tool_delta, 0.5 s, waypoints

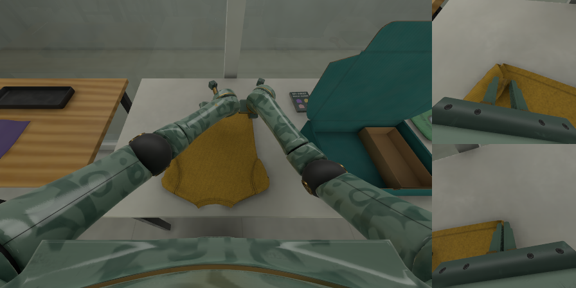R 146 545 525, 1 83 56, 100 -1 0, 3. L -39 538 503, -35 78 52, 94 29 19, 24. Base. Head 0 57. Camera 566, 0 84 54, 100 0 0

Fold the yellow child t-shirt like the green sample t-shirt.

R499500500500500500498 L521491469483493501500 B500500500 E500499
